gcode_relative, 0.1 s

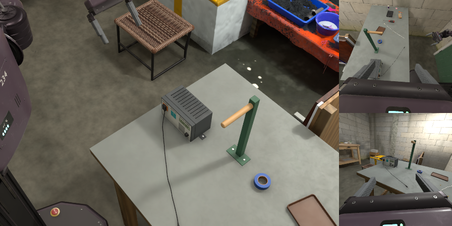R 398 -197 198, 30 95 -7, 94 -28 20, 110. L 340 347 552, 52 -45 -73, -68 -74 -3, 110. Base. Camera 597 -515 1308, -8 60 -79, 99 13 0

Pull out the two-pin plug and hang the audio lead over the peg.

T2 G91 G1 X9.9 Y4.1 Z-14.6 A-0.5 B0.8 C3.3 S96.0
